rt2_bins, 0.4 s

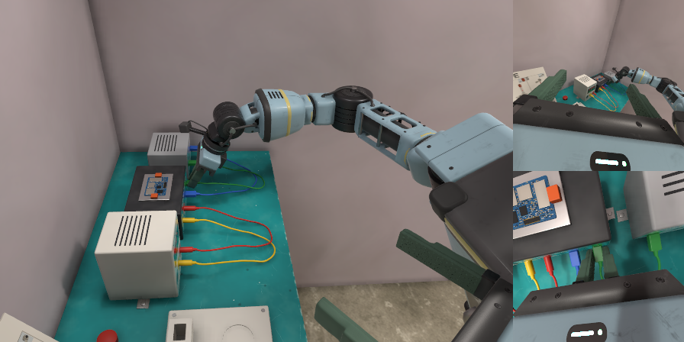R 546 -610 835, 46 -6 -89, -13 -99 0, 16. L 418 10 1207, 48 -87 -7, -88 -48 -1, 110. Base. Camera 573 179 1469, -20 -77 -61, -98 21 5

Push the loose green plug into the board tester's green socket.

0 127 128 128 127 127 127 195 128 128 128 128 128 128 0 128 128 128
